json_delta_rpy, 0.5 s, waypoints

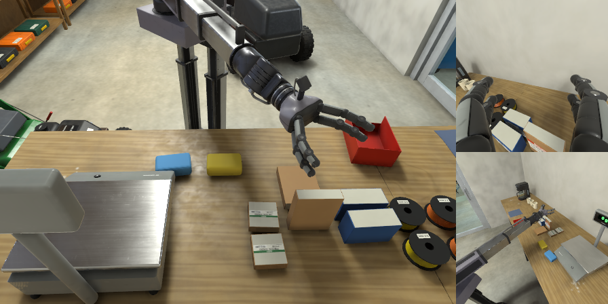R 453 1046 291, 22 96 -15, 96 -25 -15, 126, tips 18 -72 147, 18 72 147, -18 72 147, -18 -72 147. Camera 896 1151 670, -53 -47 -71, -68 73 1

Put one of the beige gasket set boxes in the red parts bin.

{"arm": {"position": {"x": 1.6, "y": 1.1, "z": -99.3}, "rotation": {"roll": -25.8, "pitch": 0.7, "yaw": -23.5}, "thumb": {"thumb_x": 0.0, "thumb_y": -0.5, "thumb_z": -0.8}, "index": {"index_x": 0.0, "index_y": -0.9, "index_z": 0.0}, "middle": {"middle_x": 0.0, "middle_y": -0.9, "middle_z": 0.0}, "ring": {"ring_x": 0.0, "ring_y": 0.7, "ring_z": 0.0}}}
